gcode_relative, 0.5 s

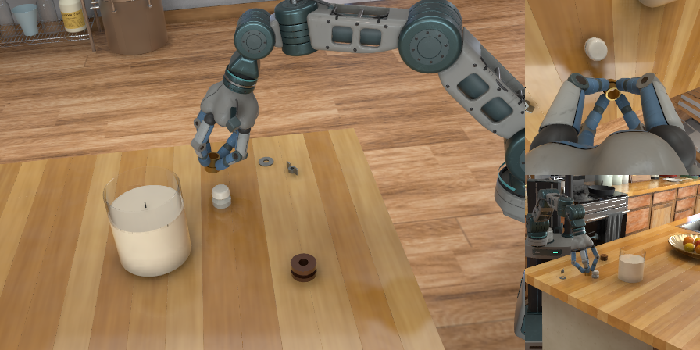R 731 268 65, 28 24 -93, 96 -10 27, 22, tips 0 -20 157, 21 0 157, 0 20 157, -20 0 157. Camera -2 940 720, 55 -60 -58, -77 -64 -6

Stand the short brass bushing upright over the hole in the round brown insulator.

G91 G1 X-103.2 Y32.1 Z28.9 A-2.0 B2.2 C6.1 S6.7
